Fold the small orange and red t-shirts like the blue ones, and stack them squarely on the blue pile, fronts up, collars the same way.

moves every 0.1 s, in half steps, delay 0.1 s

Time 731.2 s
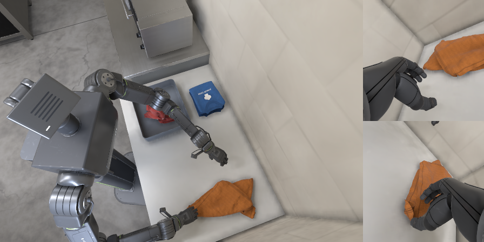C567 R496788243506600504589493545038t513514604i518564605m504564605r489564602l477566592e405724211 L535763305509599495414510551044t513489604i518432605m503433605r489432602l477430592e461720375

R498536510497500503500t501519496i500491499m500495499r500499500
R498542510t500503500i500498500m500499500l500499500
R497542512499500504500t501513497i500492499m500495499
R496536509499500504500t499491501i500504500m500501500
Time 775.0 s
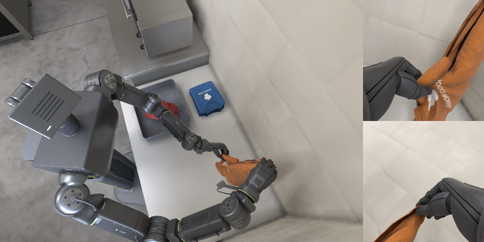C567 R562671285550564558542423549000t512534606i518543606m502541606r489538602l477540592e471696227 L545744302556546431418515444000t513468605i518456606m502460606r489462602l477461592e448729372

L520530460486492505500
L512518476491496502500
hold
hold
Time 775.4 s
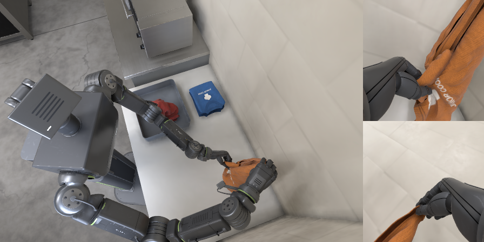C567 R563671284550564558542423549000t512534606i518543606m502541606r489538602l477540592e471696227 L549750295557541429420508440000t513468605i518456606m502460606r489462602l477461592e448730361

hold
hold
L498498500
hold
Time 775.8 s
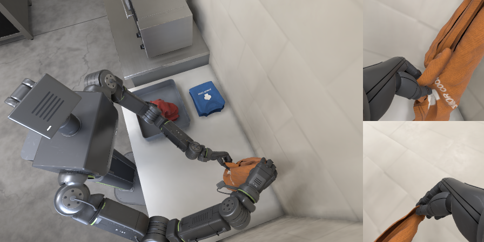C567 R562671285550564558542423549000t512534606i518543606m502541606r489538602l477540592e471696227 L549750295558541429421508440000t513468605i518456606m502460606r489462602l477461592e448730360

Lt502477490i499514494m502505497r500499500l500498500
Lt501489495i500504497m501498498r500493500l499493501
Lt500503499i501491501m500489500r500489500l500487500
Lt500508499i502488500m501486500r500489500l500488500
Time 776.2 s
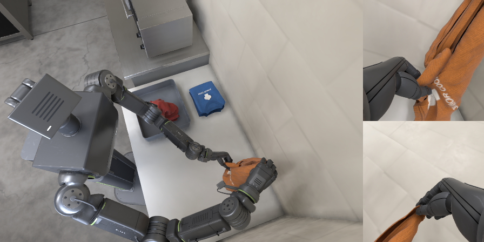C567 R563671285550564558542423549000t512534606i518543606m502541606r489538602l477540592e471696227 L549750295558541429421508440000t512468605i515455606m503459606r489460602l476458592e448730360

Lt500510500i501491499m501488500r500490500
Lt500507500i500496499m501494500r500493500l500494500
Lt500502501m500499500
hold
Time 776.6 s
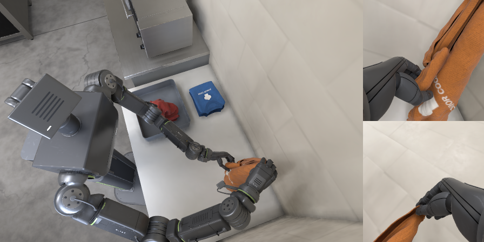C567 R562671285550564558542423549000t512534606i518543606m502541606r489538602l477540592e471696227 L549750295558541429421508440019t513476604i518445605m503445605r489447602l476446592e448730360

Lt500499500i500501500
hold
hold
hold
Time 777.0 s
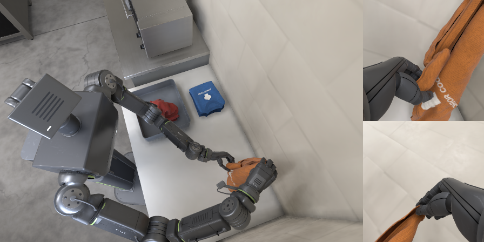C567 R563671285550564558542423549000t512534606i518543606m502541606r489538602l477540592e471696227 L549750295558541429421508440018t513476605i518446605m503445605r489445602l476444592e448730360

hold
hold
hold
hold
